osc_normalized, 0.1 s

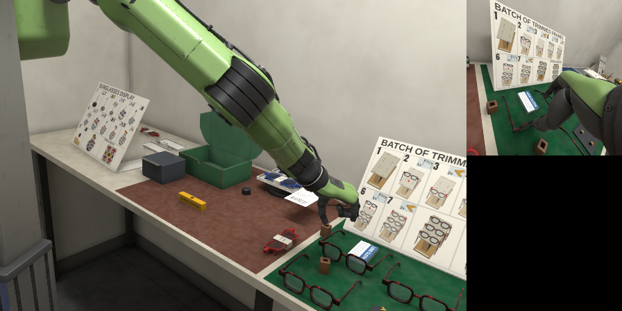R 306 -663 127, 23 -13 -96, 22 -96 18, 35, tips 15 12 124, 15 81 126, 6 44 74, -10 41 66. Base. Camera -582 -591 578, 92 22 -34, 25 -97 7

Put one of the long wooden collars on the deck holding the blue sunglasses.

[-0.119, 0.028, -0.076, 0.091, -0.058, -0.056, 0.40, 0.000, 0.000, 0.000, 0.000, -0.008, 0.000, 0.000, 0.000, 0.000, 0.000, 0.000, 0.000, 0.000, 0.000, 0.000]
